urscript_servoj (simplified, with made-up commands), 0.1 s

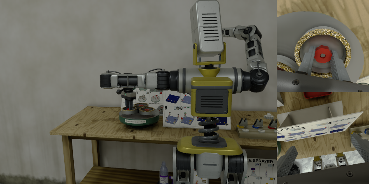R joints 137 5 -125 65 -37 90 -136, 478 -42 382, 1 0 -100, 0 -100 0, 110. L joints 78 87 -85 101 88 -84 147, 367 471 117, 0 0 -100, 72 69 0, 30. Torso joints 449. Base. Camera -1278 116 594, 96 17 -21, 17 -99 -3
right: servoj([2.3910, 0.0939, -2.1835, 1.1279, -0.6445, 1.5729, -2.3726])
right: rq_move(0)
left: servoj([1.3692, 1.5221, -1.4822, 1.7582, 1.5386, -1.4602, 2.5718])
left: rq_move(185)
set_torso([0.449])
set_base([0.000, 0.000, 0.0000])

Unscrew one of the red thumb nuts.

right: servoj([2.3914, 0.0947, -2.1835, 1.1293, -0.6446, 1.5723, -2.3724])
left: servoj([1.3567, 1.5221, -1.4661, 1.7588, 1.5382, -1.4643, 2.8690])
left: rq_move(253)
